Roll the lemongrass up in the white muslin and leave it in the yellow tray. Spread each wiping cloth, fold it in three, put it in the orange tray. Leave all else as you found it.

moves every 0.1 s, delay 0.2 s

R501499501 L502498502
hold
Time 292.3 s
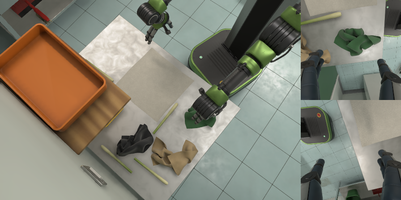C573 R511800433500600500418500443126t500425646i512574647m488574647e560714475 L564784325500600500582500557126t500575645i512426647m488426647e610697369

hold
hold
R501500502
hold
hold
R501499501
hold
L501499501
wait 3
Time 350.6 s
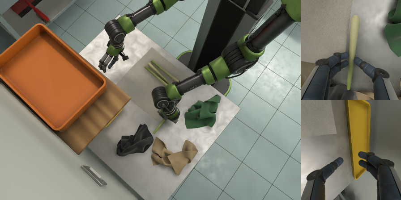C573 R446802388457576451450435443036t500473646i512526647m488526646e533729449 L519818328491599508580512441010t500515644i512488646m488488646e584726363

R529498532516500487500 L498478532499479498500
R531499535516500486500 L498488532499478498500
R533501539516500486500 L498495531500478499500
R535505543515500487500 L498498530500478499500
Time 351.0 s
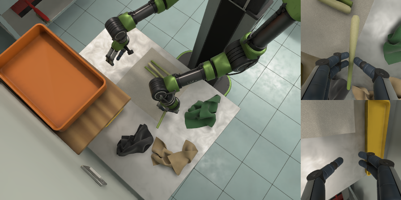C573 R456802399470589466441455433036t500473646i512526647m488526646e535729451 L518810337492600504592509461010t500515644i512488646m488488646e586726365

R536508546514500488500 L498499529500478500500
R532508541512500490500 L498500529500477500500
R525506532509500492500 L498500529500477500500
R516504521506500495500 L498500529500477500500
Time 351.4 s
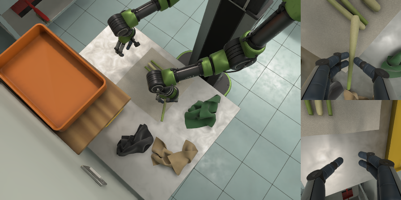C573 R469805414484597482436476427036t500473646i512526647m488526646e540728453 L517809348492600501599508487010t500515644i512488646m488488646e585726367

R509502511 L497500529500478500500
L497500529501478500500
L498500530501478500500
L499499531500478500500
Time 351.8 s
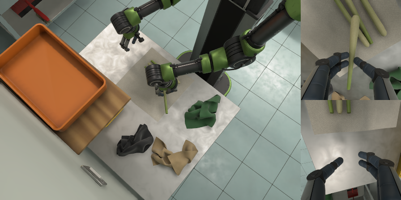C573 R473806420489598487435482426036t500473646i512526647m488526646e542728453 L516810358492600498599508514010t500515644i512488646m488488646e585726369

L500499532500478500500
L501500533500477500500
L503500535500477500500
L505501538500477500500
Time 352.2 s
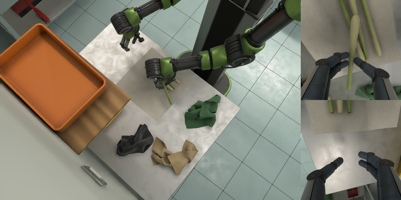C573 R473806420489598487435483426036t500473646i512526647m488526646e542728453 L515809369493600495591508540010t500515644i512488646m488488646e585727370

L506501542500478501500
L510505547501480501500
L515510553501483501500
L517515549502486501500
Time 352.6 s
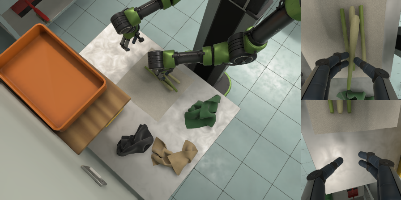C573 R473806420489598487435483426036t500473646i512526647m488526646e542728453 L517810383494600493578509562010t500515644i512488646m488488646e589728373

L515519537502488501500
L510520522501492501500
L505519511
L502515503
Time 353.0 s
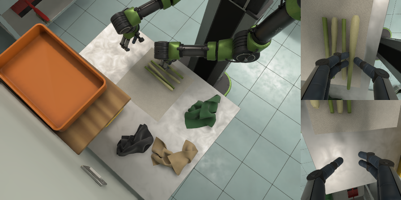C573 R473806420489598487435482426036t500473646i512526647m488526646e542728453 L522816397495600493567509573010t500515644i512488646m488488646e593728375

L500511499
L498507497
L497504496
L497501495
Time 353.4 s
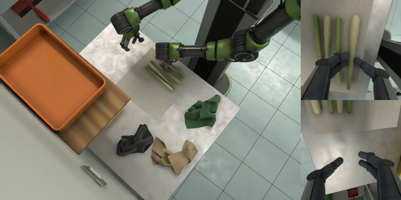C573 R473806420489598487435483426036t500473646i512526647m488526646e542728453 L522821397495600493567509574010t500515644i512488646m488488646e591728375

L497500495
L496499495
L496500495
L496500495
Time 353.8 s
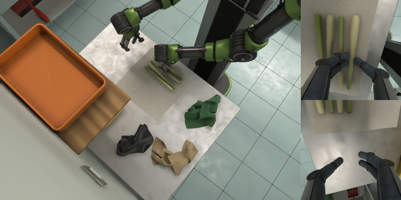C573 R473806420489598487435483426036t500473646i512526647m488526646e542728453 L521821395494600493567509574010t500515644i512488646m488488646e589728375

L497500495
L497499495
L498499496
hold
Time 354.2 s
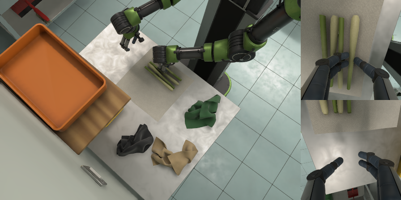C573 R473806420489598487435483426036t500473646i512526647m488526646e542728453 L519821394495600493567509574010t500515644i512488646m488488646e588727375

L500500499
hold
hold
hold
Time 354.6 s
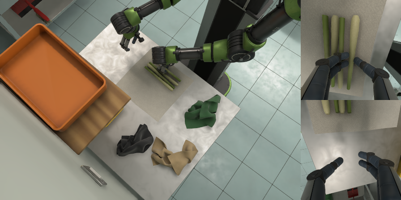C573 R473806420489598487435483426036t500473646i512526647m488526646e542728453 L518821393494600493567509574010t500515644i512488646m488488646e587727375

hold
hold
hold
Lt500495498i500504498m500504498
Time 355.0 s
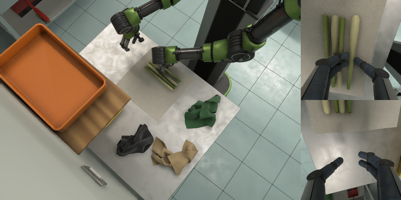C573 R473806420489598487435483426036t500473646i512526647m488526646e542728453 L518821393494600493567509574010t500515644i512488646m488488646e587727375

Lt500499500i500501500m500501500
Lt500501500i500499500m500499500
Lt500502500i500497500m500497500
Lt500503500i500496500m500496500
Li500497500m500497500
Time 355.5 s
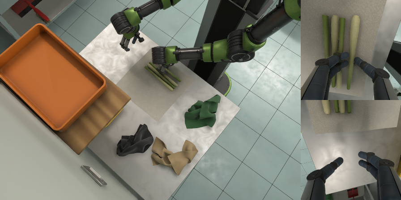C573 R473806420489598487435483426036t500473646i512526647m488526646e542728453 L518821393494600493567509574012t500517645i512487646m488487647e587727375

Lt500501500
Lt500499500
hold
hold
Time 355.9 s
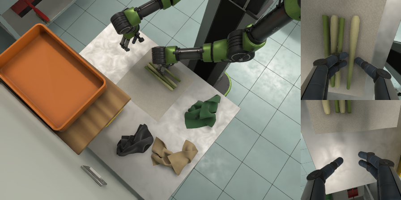C573 R473806420489598487435483426036t500473646i512526647m488526646e542728453 L518821393494600493567509574018t500519645i512484646m488484647e587727375

L501493500
L501487500
L501482500t500501500i500498500m500498500
L502482500m500497500
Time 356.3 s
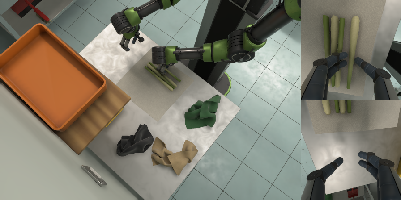C573 R473806420489598487435483426036t500473646i512526647m488526646e542728453 L518820393494600493567509574017t500518645i512484646m488484647e588727375

L502487500t500502500i500498500
hold
hold
hold
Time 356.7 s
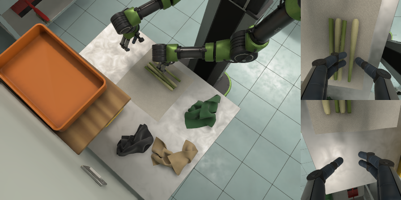C573 R473806420489598487435483426036t500473646i512526647m488526646e542728453 L518815393494600493567509574021t500519645i512482646m488481647e590728374

R508501498501500500500t500503500i500497500m500497500 L508496497t500504500i500496500m500496500
R516502496502500499500t500504499m500498500 L516492492501499500500
R528505493503500498500t500503500i500497500m500497500 L529490484
R536507492503500497500t500503499i500498499 L539489479502499499500
R542510493504500496500t500507498i500495499m500495499 L546493475i500499500
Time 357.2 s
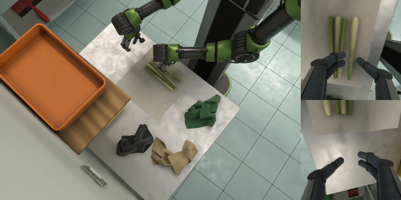C573 R476807419489599488435484426032t500476645i512524647m488524646e543728455 L521813391495600494566508574027t500523645i512479646m488478647e596729373

R543512495504500496500t500499500i500499500m500499500 L547498474502500498500
R542514498504500496500t500498501i500501501 L547505475502500498500
R540516502504500496500m500502501 L545510476502500498500
R533514504 L536511481501500498500
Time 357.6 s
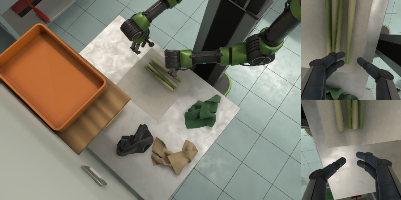C573 R489810416493600493434490425026t500479645i512521646m488521646e544727461 L536811382496600496566505575029t500523645i512477646m488477647e611730372

R524511504502500498500 L526510486
R513506503 L515506492500500499500
hold
R502501500500500499500
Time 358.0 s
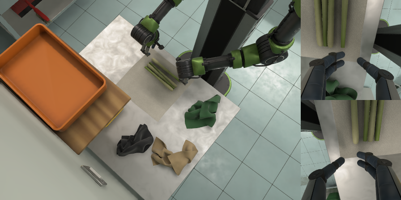C573 R500815417496600497434495425029t500476646i512523647m488523647e544726465 L548815376498600498566503575029t500523645i512477646m488477647e618729373

R501500500
hold
hold
hold
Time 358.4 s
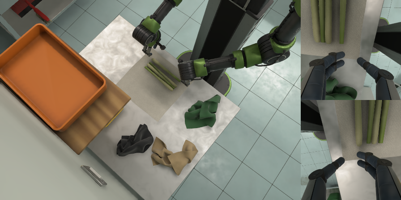C573 R501815418497600497434496425029t500476646i512523647m488523647e544726465 L549815375498600498566502575029t500523645i512477646m488477647e619729373

L500500501
hold
hold
L500500500
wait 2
R500503500 L500503500
R500506500 L499506500
R499510499 L499510499
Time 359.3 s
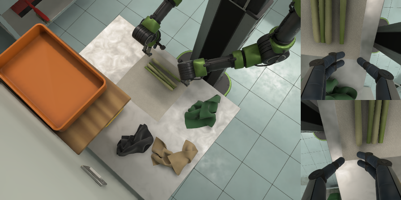C573 R501815418497600497434496425029t500476646i512523647m488523647e544726465 L549816375498600498566502575029t500523645i512477646m488477647e618729373

R499513499 L498513499
R499514500 L499514499
R499513500 L500512500
R500510500 L500509500
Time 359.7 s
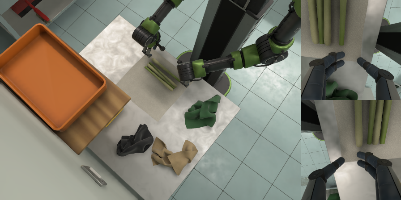C573 R500819417497600497434496425029t500476646i512523647m488523647e543726463 L548819375498600498566502575029t500523645i512477646m488477647e616729373

R500507500 L500507500
R501504500 L500505500
R501504500
L501503500t500501501
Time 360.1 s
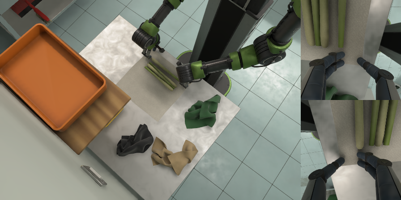C573 R500822417497600497434496425029t500477645i512523647m488523647e542727462 L548822375498600498566502575029t500523645i512477646m488477647e615729373

hold
R500503500t500498501
Lt500502502
Rt500497501
hold
Rt500503501i500494500m500494500 L500503499t500496501i500505500m500505500
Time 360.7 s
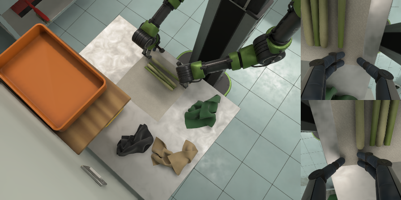C573 R500822417498600498434497425029t500477645i512523647m488523647e542727462 L548822375499600499566502575028t500523645i512477646m488477647e614729373

R499502499 Lt500495500
Ri500494500m500494500 L499503498t500495500i500505500m500505500
R498502497t500504501i500494500m500494500 L498502497t500495500i500505500m500505500
R498502497t500504501i500494500m500494500 L498502497i500505500m500505500
R498502497t500504501i500494500m500494500 L498502497t500496501i500505500m500505500
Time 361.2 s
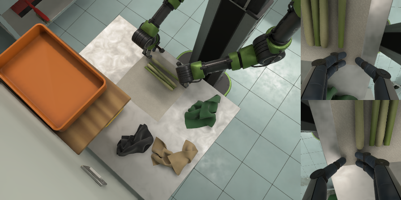C573 R500822417498600497434497425019t500481645i512517647m488517647e541727462 L548822375498600499566502575018t500517645i512482646m488482647e614730373

R498502498t500504500i500494499m500494499 L499502497t500497501i500505500m500505500
R498502498t500504500i500494499m500494499 L499502497t500496501i500505500m500505500
R498502498t500504501i500495500m500494500 L499502497t500496500i500505500m500505500
R497502497t500504501i500495500m500495500 L498502497t500496500i500505500m500505500
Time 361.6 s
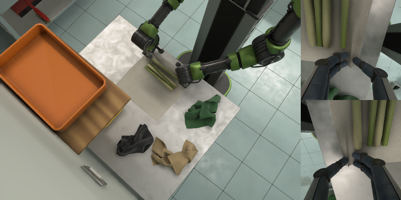C573 R499822416498600497434496425006t500487645i512510647m488510647e541727461 L547822374498600499566502575006t500511645i512488647m488488647e613730373

Rt500503501i500495500m500495500 Lt500496501i500505500m500505500
Rt500504500i500495500m500495500 Lt500497501i500505500m500505500
Rt500502500i500495500m500495500 Lt500496501i500505500m500505500
Rt500509496i500492497m500493497 Lt500501500i500507500m500506500
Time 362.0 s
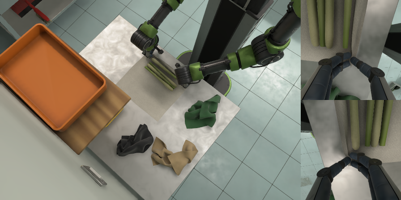C573 R499822415497600497434496425000t500492645i512505647m488505647e540727460 L546822373498600498566502575000t500506645i512493647m488493647e613730373

Rt500519490i500485492m500485492 Lt500495498i500506498m500505498
Rt500526484i500479488m500480488 Lt500485493i500513494m500513494
Rt500525485m500481489 Lt500475486i500519489m500518490
Lt500473484i500521488m500521488
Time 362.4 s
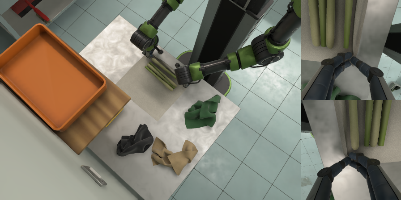C573 R498822415497600497434496425000t500493645i512503647m488502646e540727460 L546822373498600498566503575000t500507646i512495648m488495647e613730373

hold
Lm500520489
hold
hold
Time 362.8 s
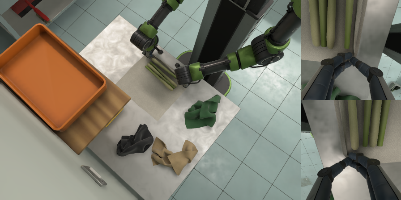C573 R498822415497600497434496425000t500494644i512503647m488502646e540727460 L546822373498600498566503575000t500506645i512495647m488496647e613730373

R501500501 L501501500
R501498501 L501499500
R500495500 L501495500499500500500
R500492499 L501492500499500501500
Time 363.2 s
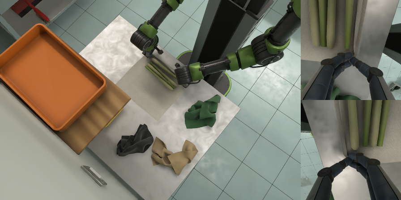C573 R499822415497600497434496425000t500494644i512503647m488502646e540727461 L546822373498600498566503575000t500506645i512495647m488496647e613730373

R500489499 L500490500499500501500
R500489499499500501500t500523487 L500489500499500501500
R499488498 L499489499498500501500
R498489497498500502500i500483490 L498489498498500502500
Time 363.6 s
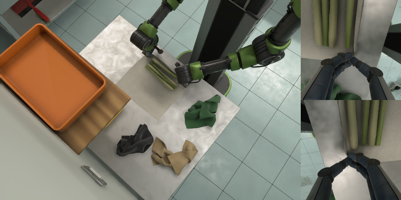C573 R498820415497600497434496425000t500495644i512503647m488502646e541727462 L546820373497600497566504575000t500505645i512495647m488496647e615730373

R497489495498500502500m500484491 L496489496498500502500
R497490494498500502500 L495490495498500502500
R497492495 L496492495
R498495496t500510494i500492495m500492495 L497494496
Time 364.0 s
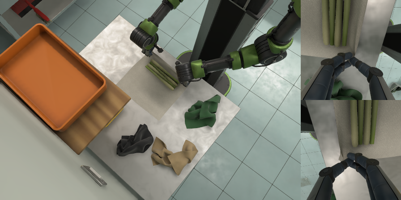C573 R497816413495600495434493425000t500498643i512500645m488500645e542727463 L545816372495600495566507575000t500505645i512495647m488496647e616729373

R498497498499500500500t500510495
Rm500491495 L499499499499500500500
R500499500t500510495i500492496m500491496 L500500500
Rt500504498i500496498m500496498
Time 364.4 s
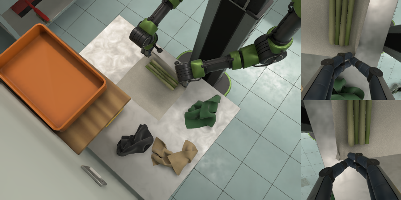C573 R496814412495600494434492425000t500498643i512501645m488501645e542727462 L544814370495600494566508575000t500505645i512495647m488496647e616729373

Rt500498500i500501500m500501500
Rt500497500i500502500m500501500
Ri500501500m500501500
hold
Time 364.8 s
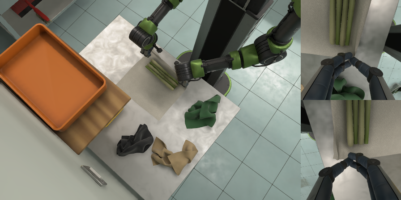C573 R496814412495600493434491425000t500496643i512502646m488503646e542727462 L543814370495600494566508575000t500505645i512495647m488496647e616729373

R501501501t500500501
hold
hold
hold
Rt500499500
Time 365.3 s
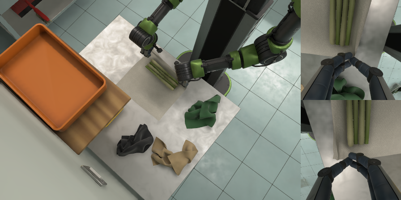C573 R496814412495600493434491425000t500496644i512503646m488503646e542727462 L543814370495600494566508575000t500505645i512495647m488496647e616729373

hold
hold
hold
hold
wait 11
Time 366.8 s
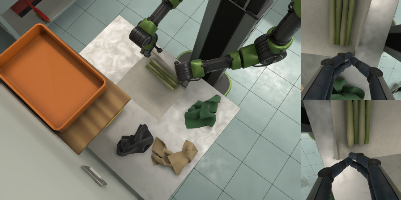C573 R496814412495600493434491425000t500495643i512503646m488503646e542727462 L543814370495600494566508575000t500505645i512495647m488496647e616729373

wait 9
Ri500501500
hold
hold
hold
hold
hold
Rm500499500
hold
hold
hold
hold
hold
R504500504501500500500t500498500i500501500m500501500
R507501507502500499500t500490501i500509501m500509501
R511504510503500498500t500480502i500517501m500520501
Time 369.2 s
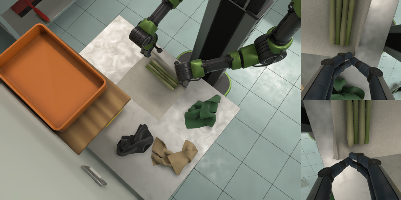C573 R496814412495600493434492425000t500495643i512504646m488503646e542727463 L543814370495600494566508575000t500505645i512495647m488496647e616729373

R511506510503500497500t500478502i500522501m500521501
R509505508m500517500
Rt500493500m500509500
hold
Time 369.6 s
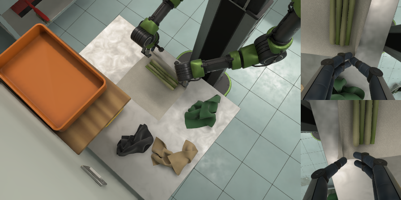C573 R500816415497600497434496425029t500475645i512521647m488521647e543726464 L544814370495600494566508575000t500505645i512495647m488496647e616729373

Ri500501500m500501500
hold
Rt500501500i500499500
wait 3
R500500500
R500503501
R501507501
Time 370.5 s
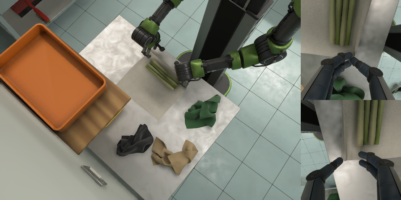C573 R500816416498600497434496425037t500472645i512526647m488527647e543726464 L543814370495600494566508575000t500505645i512495647m488496647e616729373

R502512501
R502515501
R501514501
R501511501
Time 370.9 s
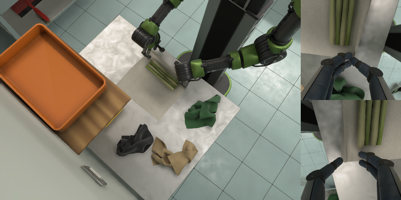C573 R501820416498600497434496425037t500472645i512526647m488527647e542727463 L544814370495600494566508575000t500505645i512495647m488496647e616729373

hold
R501504501
hold
R500502500500500500500
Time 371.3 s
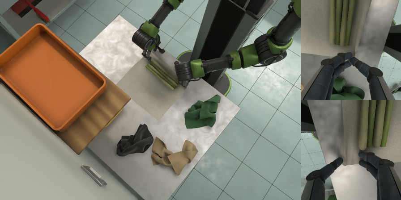C573 R501822416498600497434496425037t500473645i512526647m488527647e541727462 L544814370495600494566508575000t500505645i512495647m488496647e616729373

R500502500
Rt500499501
hold
hold
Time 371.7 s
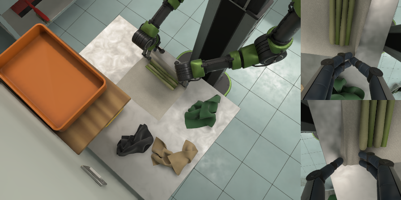C573 R501822416498600498434497425037t500473645i512526647m488527647e541727462 L544814370495600494566508575000t500505645i512495647m488496647e616729373

Rt500499501
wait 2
Rt500504501i500494500m500494500
R499502499
Rt500505500i500494500m500494500
R498503497t500506500i500494500m500494500
R498503497i500494500m500494500
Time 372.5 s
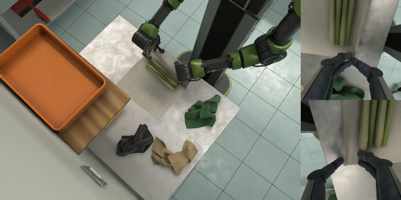C573 R501822416499600498434498425031t500474646i512522647m488522647e541727461 L544814370495600493566508575000t500505645i512495647m488496647e616729373

Rt500506500i500494500m500494500
R498502497t500506500i500494500m500494500
R497502497t500506500i500494500m500494500
Rt500506500i500494500m500494500
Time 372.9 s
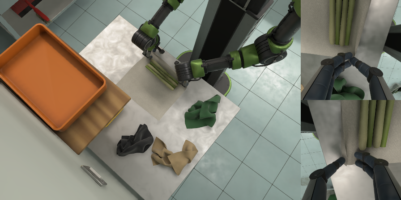C573 R500822416499600498434498425020t500479646i512515647m488516647e540727461 L544814370495600493566508575000t500505645i512495647m488496647e616729373

R498502498t500505500i500494500m500494500
Rt500505500i500494500m500494500
Rt500505500i500494500m500494500
Rt500505500i500494500m500494500
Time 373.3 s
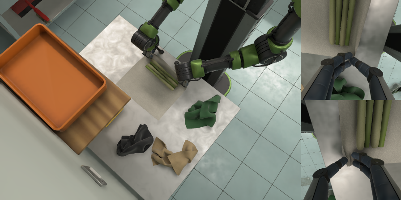C573 R500822415498600498434497425006t500485645i512508647m488509647e540727461 L544814370495600494566508575000t500505645i512495647m488496647e616729373

Rt500505500i500495500m500494500
Rt500505500
Rt500506499i500497499
Rt500507497i500494497m500494497
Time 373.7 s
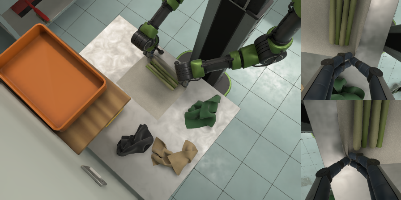C573 R499822415498600497434497425000t500489646i512503648m488503647e540727461 L544814370495600494566508575000t500505645i512495647m488496647e616729373

Rt500516492i500486493m500486493
Rt500524486i500480489m500479489
Rt500526485i500478488m500478488
Ri500479488
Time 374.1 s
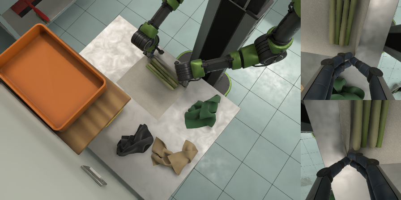C573 R499822415498600497434497425000t500490646i512502647m488503647e540727461 L544814370495600494566508575000t500505645i512495647m488496647e616729373

hold
hold
hold
hold
hold
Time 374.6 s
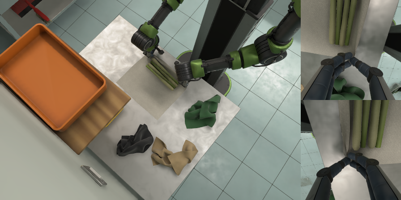C573 R499822415498600497434496425000t500491646i512502647m488502647e540727461 L544814370495600494566508575000t500505645i512495647m488496647e616729373

R500501501
R500498501
R500495501499500501500
R500492501
R499489500499500501500
R499488499499500501500
R498488498498500501500
